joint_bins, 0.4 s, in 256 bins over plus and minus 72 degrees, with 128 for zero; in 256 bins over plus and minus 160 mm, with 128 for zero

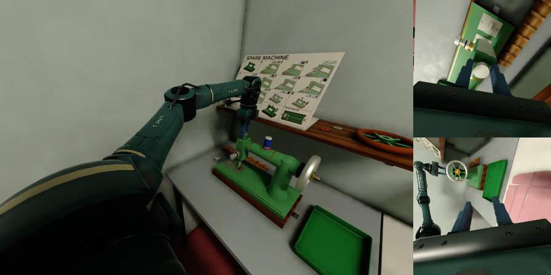R joints 45 69 -40 73 -38 78 -24, 503 -362 1031, 26 90 -35, 40 -44 -80, 39. L joints 108 41 -107 51 -76 95 112, 583 386 1069, -1 -1 -100, 98 22 -1, 34. Torso joints 402. Base. Head 50 29. Camera 88 69 1356, 57 67 -48, 76 -65 0

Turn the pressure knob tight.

128 128 128 128 128 128 128 91 128 127 126 127 129 128 192 47 128 128 128 128 128 128
